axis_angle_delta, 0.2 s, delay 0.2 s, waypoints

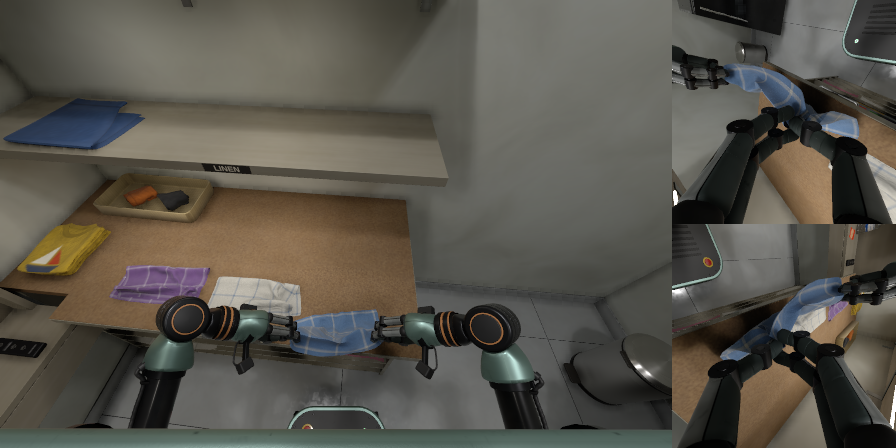R 304 -93 1003, 16 70 -70, 15 68 72, 0, tips 0 -10 144, 12 1 146, -12 -6 142. L 305 92 1002, 10 -71 -69, -9 69 -72, 0, tips 0 14 143, 12 3 145, -12 11 140. Base. Head 0 50. Camera 126 0 1594, 64 0 -76, 0 -100 0

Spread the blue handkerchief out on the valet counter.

right position: 0.1 0.0 -0.1; rotation: 0.31 0.83 0.47 0.2; thumb: 0.0 2.1 -1.2; index: 0.0 -2.0 -1.1; middle: 0.0 -0.8 -0.5
left position: 0.1 0.0 0.0; rotation: -0.63 0.65 -0.43 0.2; thumb: 0.0 -1.7 -0.9; index: 0.0 1.6 -1.0; middle: 0.0 0.6 -0.4
base: 0.0 0.0 0.0
head: -0.6 0.1
